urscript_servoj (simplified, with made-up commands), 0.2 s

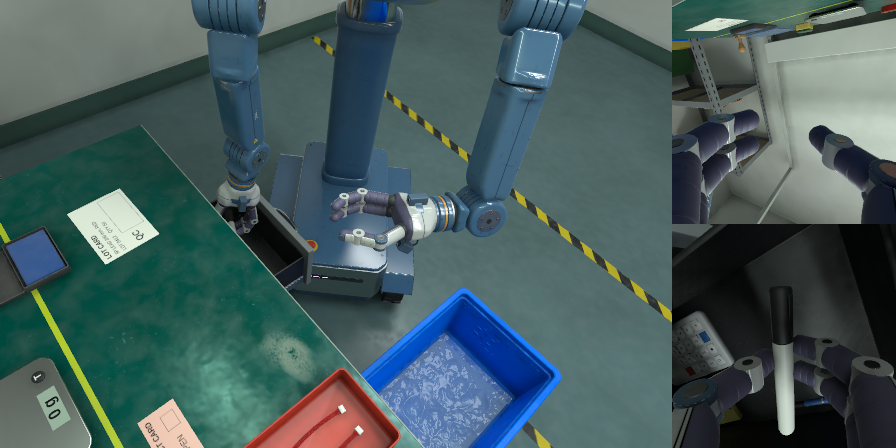R joints 86 1 94 -146 -19 34, 421 -272 586, 12 -18 -98, -36 91 -21, 10, tips 0 -14 145, 12 13 146, -12 13 146. L joints 95 -3 73 109 -85 98, 620 -27 901, 27 -96 3, 94 27 20, 40, tips 0 29 146, 12 -28 147, -12 -28 147. Torso joints 730. Camera 1067 -60 1461, -62 3 -78, -7 99 9
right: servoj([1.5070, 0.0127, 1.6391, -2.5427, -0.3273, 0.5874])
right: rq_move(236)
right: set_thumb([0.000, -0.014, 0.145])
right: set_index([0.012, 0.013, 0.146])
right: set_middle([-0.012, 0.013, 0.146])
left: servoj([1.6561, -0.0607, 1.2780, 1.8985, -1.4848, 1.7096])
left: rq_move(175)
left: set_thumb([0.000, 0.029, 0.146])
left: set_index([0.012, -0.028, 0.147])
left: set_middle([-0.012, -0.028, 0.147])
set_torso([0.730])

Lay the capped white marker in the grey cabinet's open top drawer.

right: servoj([1.3534, 0.0104, 1.4455, -2.4895, -0.2971, 0.5326])
right: rq_move(255)
right: set_thumb([0.000, 0.003, 0.137])
right: set_index([0.012, -0.001, 0.139])
right: set_middle([-0.012, -0.001, 0.140])
left: servoj([1.6547, -0.0607, 1.2757, 1.8980, -1.4859, 1.7104])
left: rq_move(173)
